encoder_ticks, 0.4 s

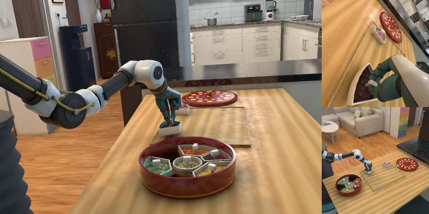R joints 43 -2 63 0 -66 -19, 668 -214 840, 5 -17 -98, 96 29 0, 7, tips 15 35 124, 23 57 126, 7 58 125, -10 40 61, -21 39 55. Torso joints 339. Base. Camera -219 -863 1215, 76 58 -28, 59 -80 -8
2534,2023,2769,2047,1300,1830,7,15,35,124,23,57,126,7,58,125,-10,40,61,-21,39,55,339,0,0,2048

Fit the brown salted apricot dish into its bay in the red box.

2561,2021,2836,2046,1205,1831,0,17,50,119,22,50,123,6,53,122,-9,41,57,-21,40,53,339,0,0,2048
